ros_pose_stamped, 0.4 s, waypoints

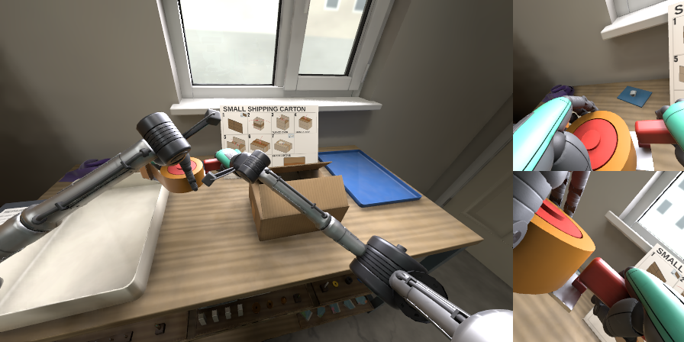R 655 -14 108, 40 14 -90, 85 32 43, 0, tips 24 65 106, 22 69 126, 5 29 83, -8 26 74, -18 27 79. L 594 84 176, 28 -15 -95, -81 -57 -14, 96, tips -1 23 116, 23 -105 122, 3 -104 122, -14 -101 120, -32 -89 108. Base. Head -12 26. Camera 177 -19 468, 78 -19 -60, -21 -98 4
right_pose: {position: {x: 0.6548, y: -0.0139, z: 0.1075}, orientation: {x: 0.555, y: 0.802, z: 0.178, w: 0.128}}
right_gripper: {position: 0.0000}
right_thumb: {thumb_x: 0.0237, thumb_y: 0.0654, thumb_z: 0.1063}
right_index: {index_x: 0.0220, index_y: 0.0691, index_z: 0.1263}
right_middle: {middle_x: 0.0050, middle_y: 0.0293, middle_z: 0.0827}
right_ring: {ring_x: -0.0083, ring_y: 0.0260, ring_z: 0.0738}
right_little: {little_x: -0.0176, little_y: 0.0266, little_z: 0.0790}
left_pose: {position: {x: 0.5941, y: 0.0836, z: 0.1757}, orientation: {x: 0.871, y: -0.465, z: 0.160, w: 0.003}}
left_gripper: {position: 0.0960}
left_thumb: {thumb_x: -0.0013, thumb_y: 0.0235, thumb_z: 0.1157}
left_index: {index_x: 0.0234, index_y: -0.1048, index_z: 0.1220}
left_middle: {middle_x: 0.0034, middle_y: -0.1045, middle_z: 0.1224}
left_ring: {ring_x: -0.0143, ring_y: -0.1010, ring_z: 0.1198}
left_little: {little_x: -0.0317, little_y: -0.0895, little_z: 0.1075}
base: {forward: 0.0000, left: 0.0000, turn_left: 0.000}
head: {pan: -0.211, tilt: 0.449}

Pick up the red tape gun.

right_pose: {position: {x: 0.6548, y: -0.0143, z: 0.1077}, orientation: {x: 0.559, y: 0.799, z: 0.177, w: 0.129}}
right_thumb: {thumb_x: 0.0247, thumb_y: 0.0780, thumb_z: 0.0961}
right_index: {index_x: 0.0212, index_y: 0.0601, index_z: 0.1246}
right_middle: {middle_x: 0.0058, middle_y: 0.0290, middle_z: 0.0783}
right_ring: {ring_x: -0.0086, ring_y: 0.0257, ring_z: 0.0733}
right_little: {little_x: -0.0118, little_y: 0.0246, little_z: 0.0738}
left_pose: {position: {x: 0.5936, y: 0.0837, z: 0.1778}, orientation: {x: 0.872, y: -0.462, z: 0.160, w: 0.002}}
left_thumb: {thumb_x: 0.0025, thumb_y: 0.0307, thumb_z: 0.1113}
left_index: {index_x: 0.0219, index_y: -0.1137, index_z: 0.1200}
left_middle: {middle_x: 0.0034, middle_y: -0.1136, middle_z: 0.1204}
left_ring: {ring_x: -0.0138, ring_y: -0.1109, ring_z: 0.1184}
left_little: {little_x: -0.0320, little_y: -0.1006, little_z: 0.1047}
